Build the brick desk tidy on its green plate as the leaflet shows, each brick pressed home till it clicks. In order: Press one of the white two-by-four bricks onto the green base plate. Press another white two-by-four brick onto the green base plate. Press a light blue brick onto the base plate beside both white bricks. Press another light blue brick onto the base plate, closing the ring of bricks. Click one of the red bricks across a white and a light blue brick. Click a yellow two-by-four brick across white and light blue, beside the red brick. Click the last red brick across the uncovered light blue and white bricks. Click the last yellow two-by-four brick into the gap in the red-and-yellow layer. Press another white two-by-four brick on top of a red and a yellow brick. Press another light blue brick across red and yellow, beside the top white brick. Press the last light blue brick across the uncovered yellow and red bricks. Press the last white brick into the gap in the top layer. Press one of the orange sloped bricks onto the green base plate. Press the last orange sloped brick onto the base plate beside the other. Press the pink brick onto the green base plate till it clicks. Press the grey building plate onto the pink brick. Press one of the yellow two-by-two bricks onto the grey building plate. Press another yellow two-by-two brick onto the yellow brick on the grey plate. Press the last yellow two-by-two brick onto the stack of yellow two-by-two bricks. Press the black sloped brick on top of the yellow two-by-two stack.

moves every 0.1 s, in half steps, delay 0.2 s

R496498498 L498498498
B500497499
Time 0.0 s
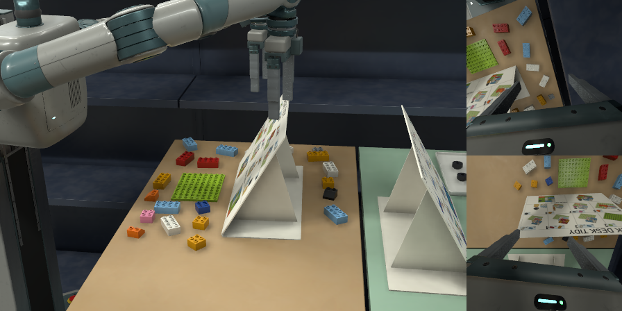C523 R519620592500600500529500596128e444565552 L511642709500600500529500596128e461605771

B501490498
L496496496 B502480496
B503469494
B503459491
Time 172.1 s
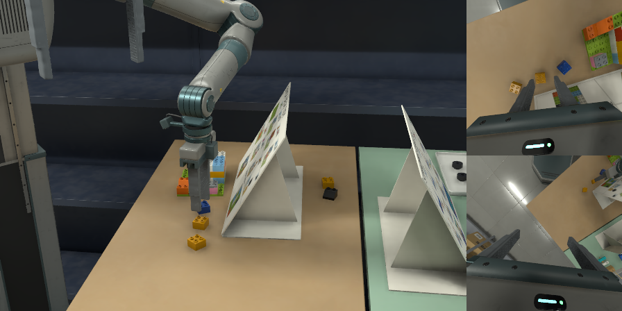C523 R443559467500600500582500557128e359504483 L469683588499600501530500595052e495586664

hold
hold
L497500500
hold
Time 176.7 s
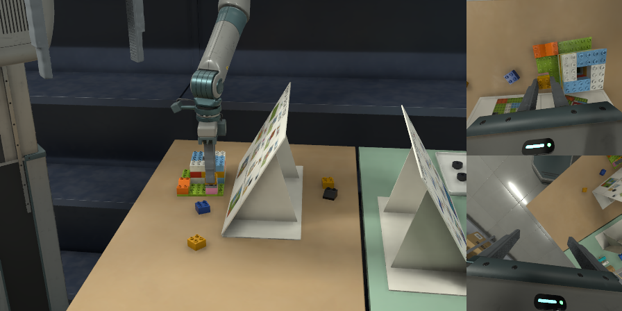C523 R443559468500600500582500557128e359504482 L474684630500600501503499600031e492558689

L498514501498498501500
L498504501
L498500501
hold
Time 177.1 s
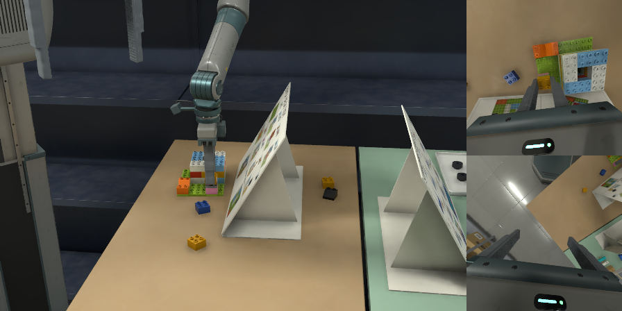C523 R443559468500600500582500557128e360504483 L474685630500600500503500600031e492559689

hold
hold
hold
hold
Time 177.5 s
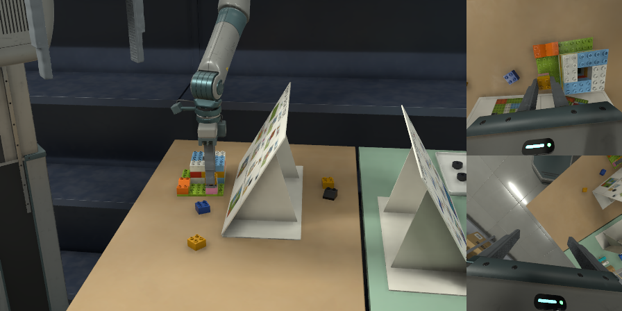C523 R443559467500600500582500557128e359504483 L474685630500600500503500600031e492559689

L500500500500500500511
hold
hold
L497498500
L497494500
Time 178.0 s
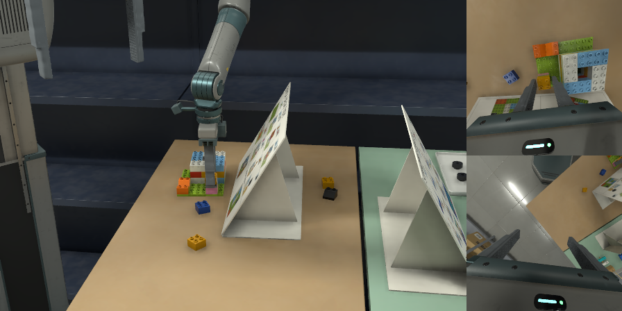C523 R443559468500600500582500557128e359504483 L474685631499600500502500600042e492559689

L496472501
L497452500
L498448501
L497460500500500500466
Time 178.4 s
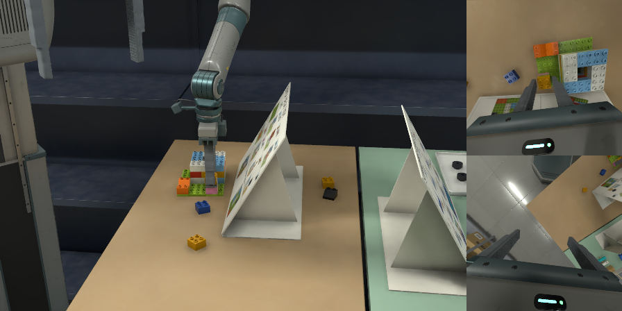C523 R443559467500600500582500557128e359504482 L474683630499600500502500600042e492558689

L498480501
L497496500
L497510500
L497522500
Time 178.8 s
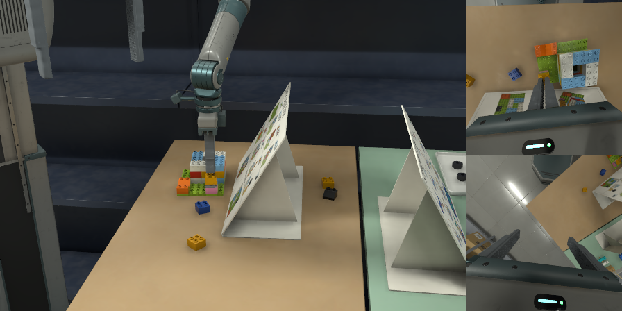C523 R443559467500600500582500557128e359504483 L474678630500600500502500600005e493553690

L497532500
L498538501
L498532501
L498530501
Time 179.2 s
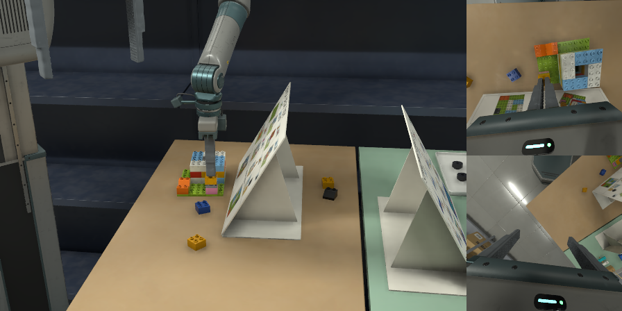C523 R443559468500600500582500557128e359504483 L474680630500600500503500600005e493555690

L498516501500500500500
L498500501
L498498501
hold
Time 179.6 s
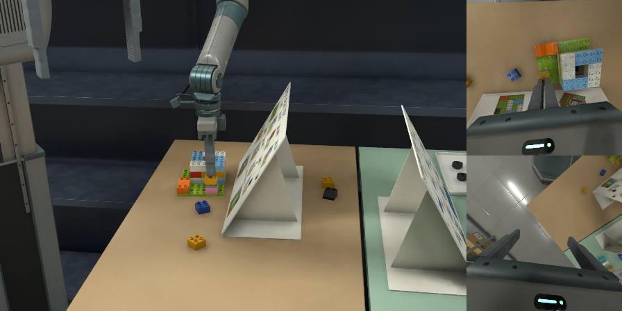C523 R442559467500600500582500557128e360504483 L474680630501600500503500600005e492556690

hold
hold
L496496501
hold
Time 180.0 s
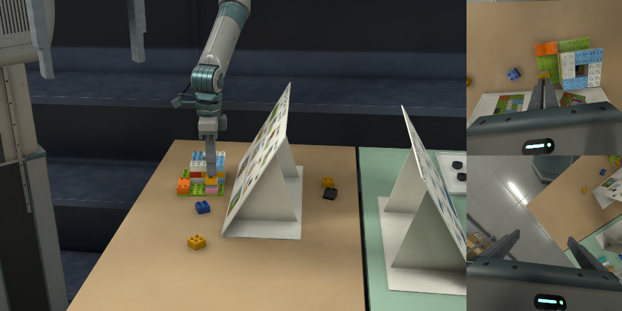C523 R443559468500600500582500557128e359504483 L475680630500600500503500600005e493555690

L498496501
L498490501
L498486501
L497492500
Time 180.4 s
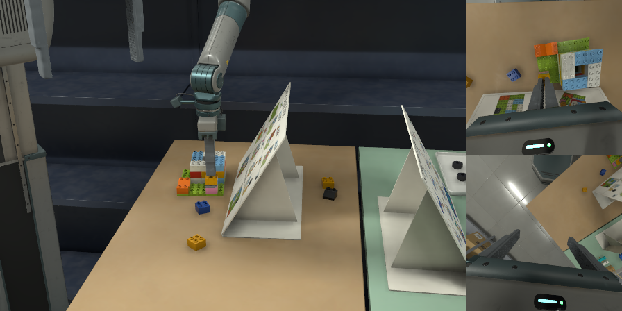C523 R443559467500600500582500557128e359504483 L474680630500600500503500600005e492555690

L496510501
L494534499
L496550501
L498542501
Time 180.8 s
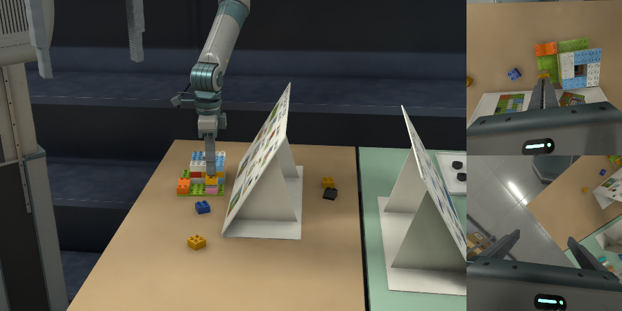C523 R443559468500600500582500557128e359504483 L474680630500600500503500600005e492554690

L498534501
L498514501
L498494501
L498490501
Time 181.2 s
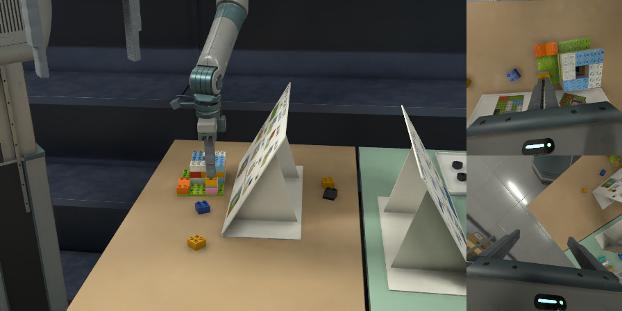C523 R442559468500600500582500557128e360504483 L474681630501600500503500600005e492556690

hold
L496490501
L493490501
hold
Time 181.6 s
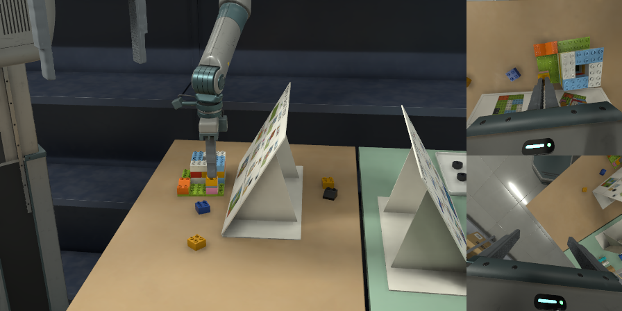C523 R444560468499600500582500557128e360504483 L475681630500600500503500600005e492556690

hold
L497486487500506500500
L498478468500512500525
L493474437500522500500
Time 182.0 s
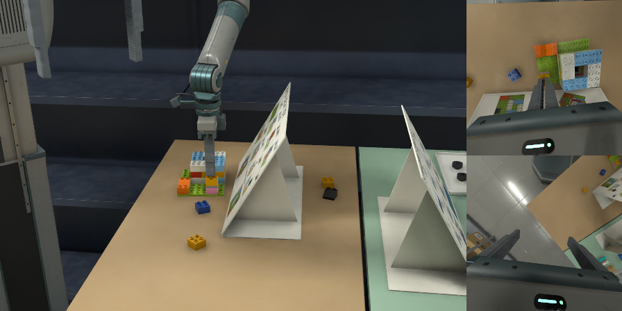C523 R442559467500600500582500557128e359504482 L474680630500600500503500600005e492555690

L489482406500532500500e513560459
L486492383500538500500
L487502369500544500500
L486508365500544500500
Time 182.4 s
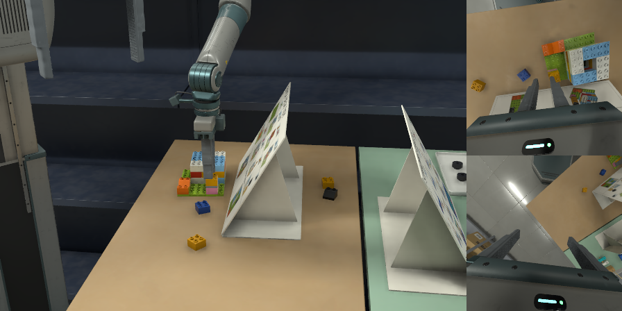C523 R443559468500600500582500557128e359504483 L473677621500600500514500599030e493559688

L488510364500546500500
L488510364499546498500
L487510362499546498500
L485512363499546498500
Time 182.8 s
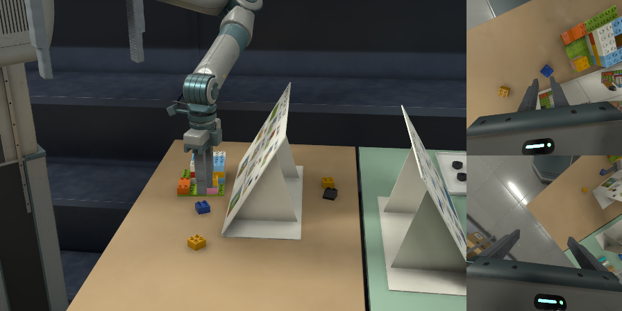C523 R443559467500600500582500557128e359504483 L471678600500600500538500593030e495574676

L485514363500546500500
L487520369500544500500
L489526381500542500500e494552384
L491530409499534498500e492538407
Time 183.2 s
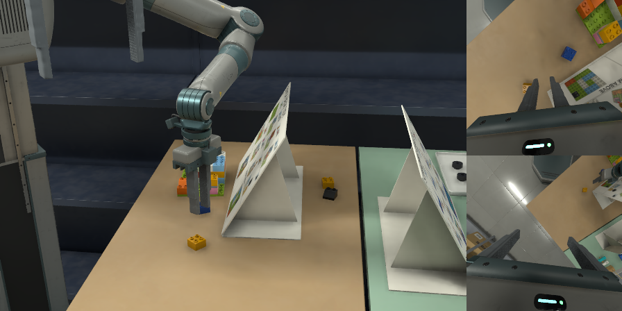C523 R443559467500600500582500557128e359504482 L469681578500600500559500580030e495588658

L492534439499526498500
L495532468
L496530488499508498500
L497526497
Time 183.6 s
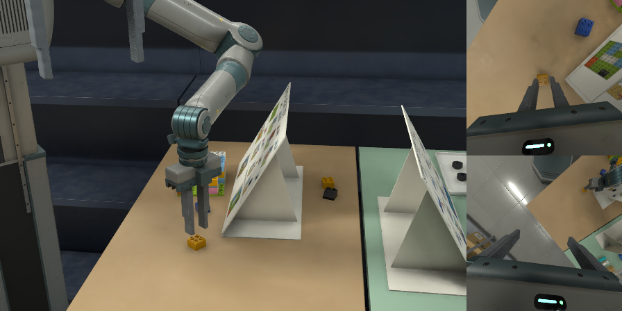C523 R443559467500600500582500557128e359504482 L468686564500600500573500568030e494595643

L498522501
hold
L497506500
L497502500
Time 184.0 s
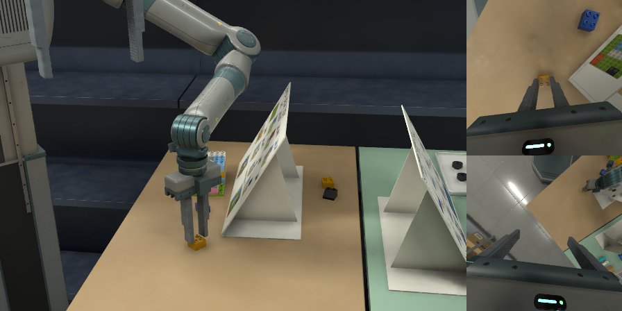C523 R443559468500600500582500557128e359504482 L468690564500600500575500567030e492597641

hold
hold
hold
L498502501500500500470
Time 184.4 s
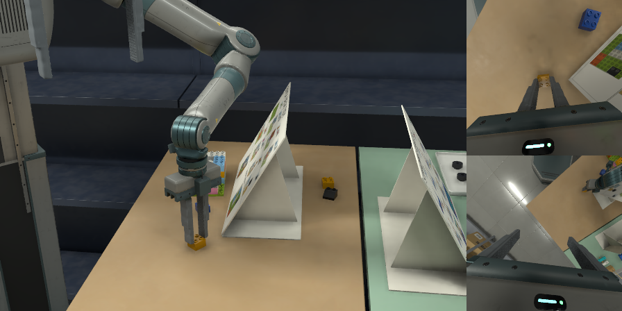C523 R443559468500600500582500557128e359504482 L468690563500600500575500567030e492597641

hold
hold
hold
L499500511502502499500
L501494530502508499500
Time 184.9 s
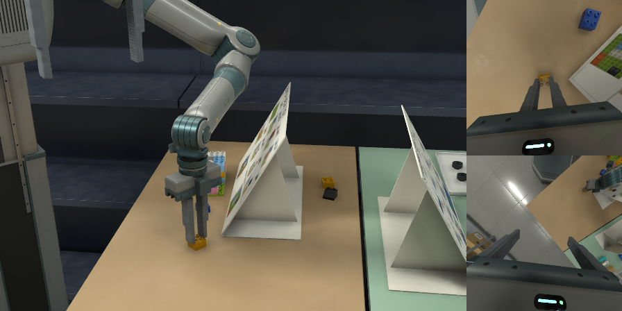C523 R443559468500600500582500557128e359504483 L468690563500600500575501566025e492597641

L502484560502518499500
L505474589500528500500
L506464610500534500500
L506458626500538500500
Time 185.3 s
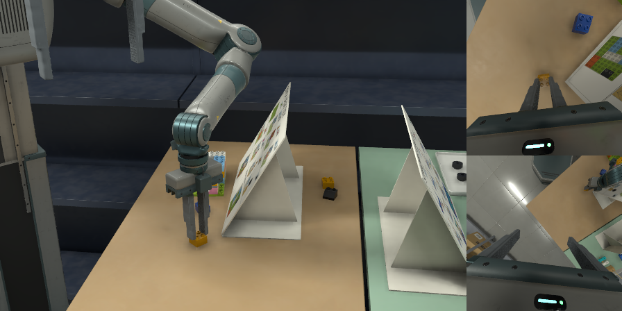C523 R443559467500600500582500557128e359504482 L469689568500600500578500562025e493596644

L507456630500540500500
L508456632500542500500
L508456632501542502500
L508456632501544502500
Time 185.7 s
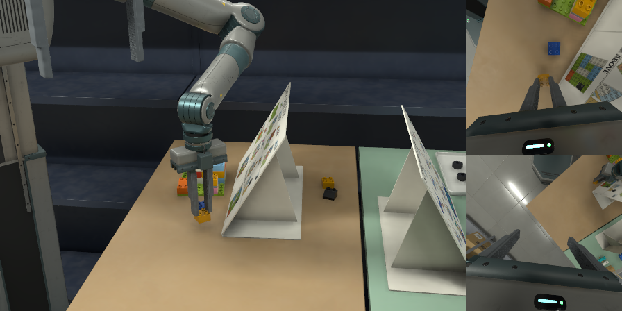C523 R443559468500600500582500557128e359504482 L470684585500600500588500548025e496585659

L507456633501542502500
L507458633500542500500
L506462629500540500500
L505470624502540499500
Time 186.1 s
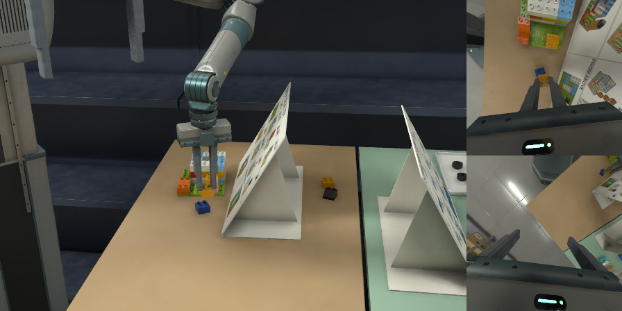C523 R443559467500600500582500557128e359504482 L473677607500600500597500524025e496569676

L506484606502534499500
L504500579500526500500
L502510550501518502500
hold
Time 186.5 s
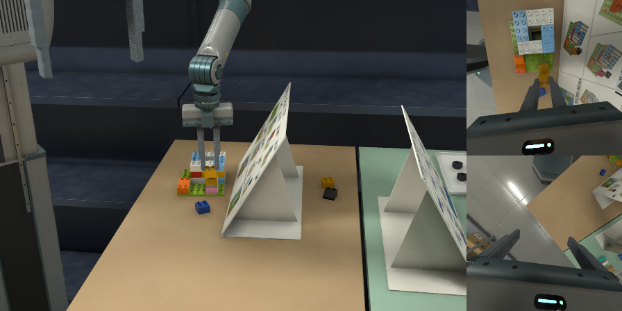C523 R443559468500600500582500557128e359504482 L474673626500600500600500503025e494553688

hold
hold
L497500503
hold
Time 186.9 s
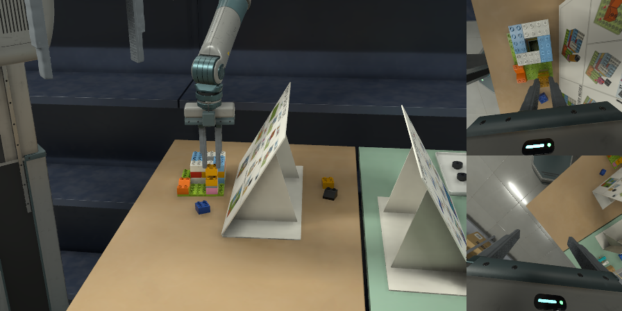C523 R443559467500600500582500557128e359504482 L475674630499600500600501497025e493550691

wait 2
L497502500
L496506501
L496510501
L496514501
L496522501499500498500
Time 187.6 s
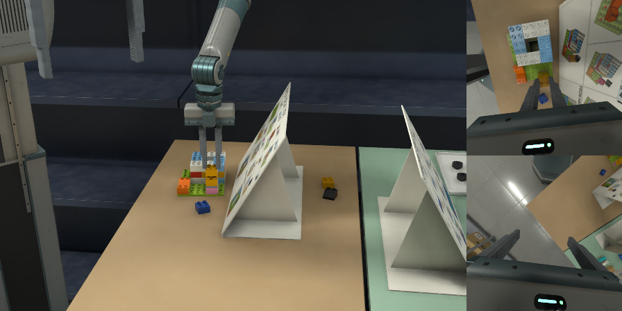C523 R443559467500600500582500557128e359504482 L475675630499600500600501497025e493550690

L494528499
L494530499
L496520501
L496510501
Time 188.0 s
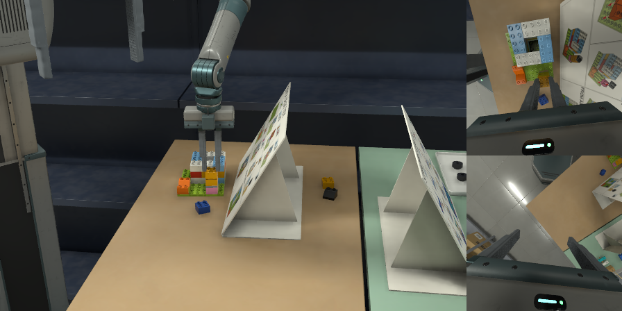C523 R443559468500600500582500557128e359504482 L475678630500600500600500497025e493552690

L497502500
L497500500
hold
hold
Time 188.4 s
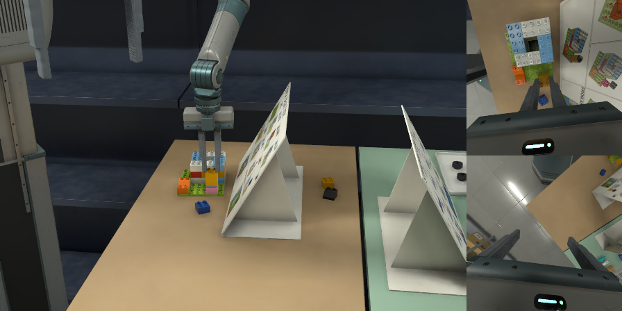C523 R442559468500600500582500557128e360504483 L475678630501600500600499497025e493552690

hold
hold
hold
L497498500500500500510
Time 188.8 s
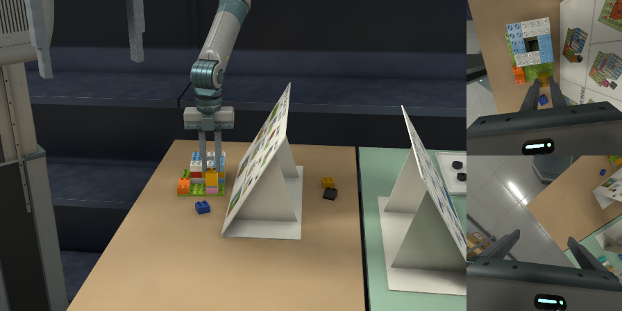C523 R443559468500600500582500557128e359504482 L475678630500600500600500497025e493552690

L497496500500500500506
hold
L497494500
L496492501
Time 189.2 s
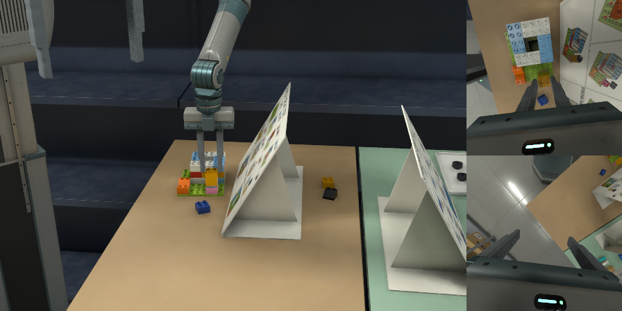C523 R443559467500600500582500557128e359504482 L475678630500600500600500497032e493552690

L497486503
L498474501
L501456502
L517428502
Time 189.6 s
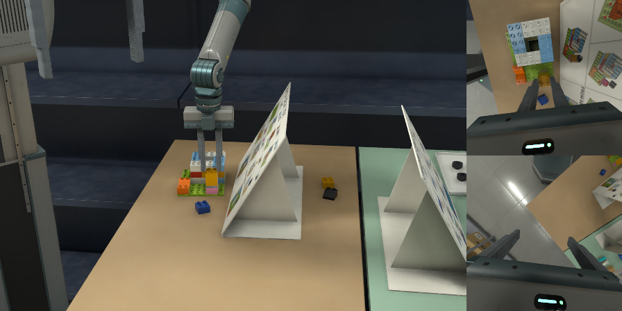C523 R443559467500600500582500557128e359504482 L474677630500600500600500497031e493551690

L534402504
L553382506
L563374508e467410542
L572374506e464414542
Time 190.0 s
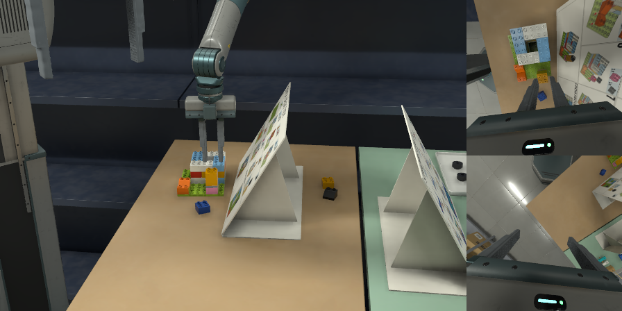C523 R443559467500600500582500557128e359504482 L477668631500600500600500497031e492544693

L578376504
L582378503
L585378501
L587380497
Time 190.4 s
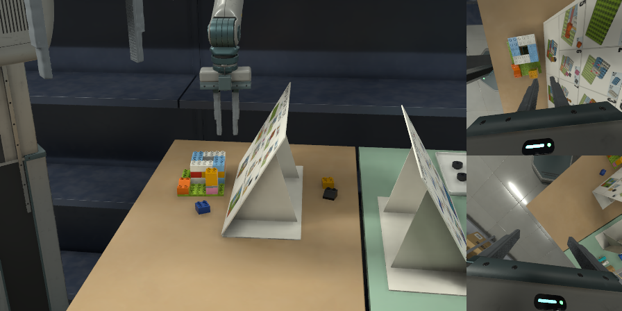C523 R443559468500600500582500557128e359504482 L488649631500600500600500497031e487529699

L593384494
L598390491
L605400490
L615418493
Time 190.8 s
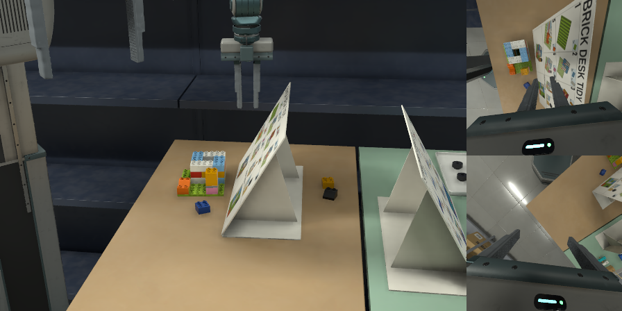C523 R443559468500600500582500557128e359504482 L502630631500600500600500497031e482521703

L622442499
L627482511
L626520519
L615560528
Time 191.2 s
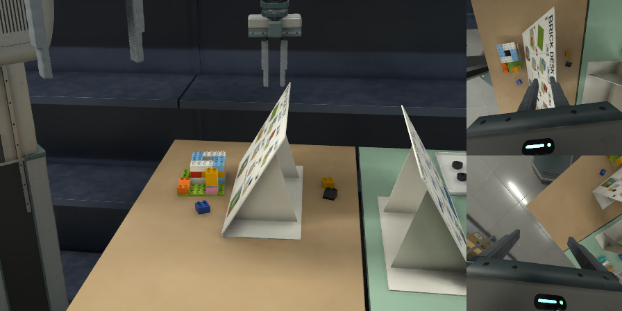C523 R443559468500600500582500557128e359504482 L520617629500600500600500497031e483522702

L602588534
L584610535
L570622533
L558632528
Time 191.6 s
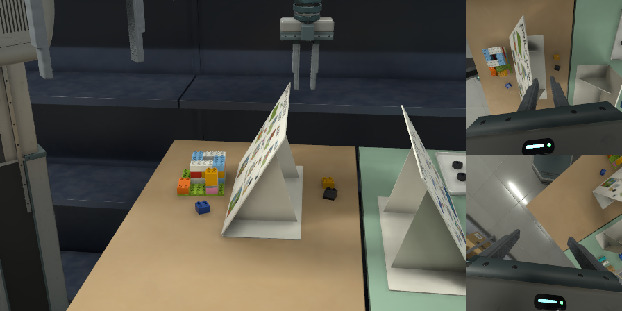C523 R443559467500600500582500557128e359504482 L537621632499600499600501497031e488530697

L547636524
L538642521
L531644516
L521648514
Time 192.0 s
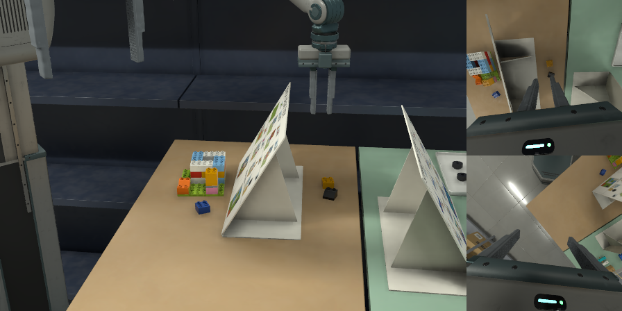C523 R443559468500600500582500557128e359504482 L549642636499600499600501497031e493540691

L518646509
L511644507
L507636505e510594443
L501614504
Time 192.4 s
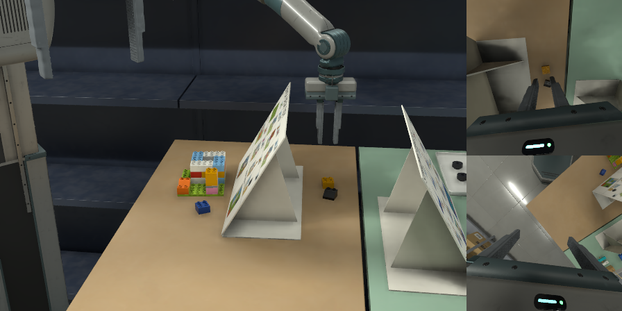C523 R443559467500600500582500557128e359504482 L554664638499600499600501497031e496554684

L501586502
L498560501
L497542500
L496530501
